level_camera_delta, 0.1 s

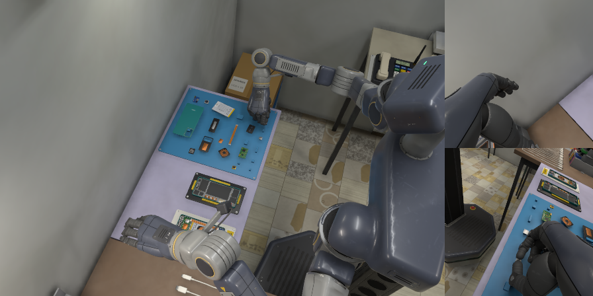R 211 1186 901, 26 96 -9, -32 0 -95, 0, tips 18 36 107, 19 54 108, 6 44 68, -10 40 61, -21 39 55. L -119 871 320, -23 97 12, 85 26 -46, 96, tips 15 12 123, 21 -106 124, 4 -106 125, -12 -107 122, -28 -104 102. Base. Camera 2029, 3 84 55, 100 -4 0

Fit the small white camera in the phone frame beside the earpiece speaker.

R500494500500500500501t500502499i500499499m500500500r500500500l500501499 L500500500 B500500500
